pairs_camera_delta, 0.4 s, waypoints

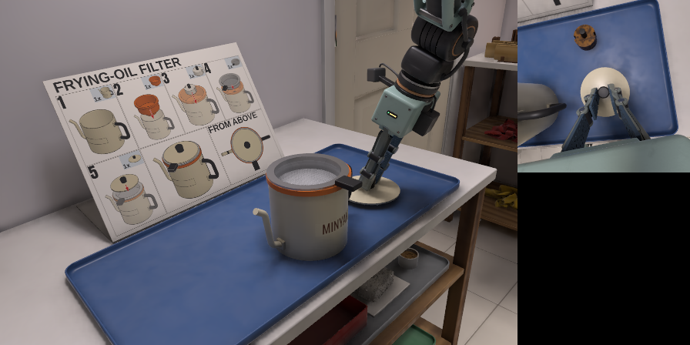R 211 5 770, -20 75 64, 68 -37 64, 23. Camera 1221, -8 -90 -43

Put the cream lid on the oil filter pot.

position x=-16 y=-87 z=-49 rotation rx=-0.5 ry=-7.2 rz=-3.5 grip=-23
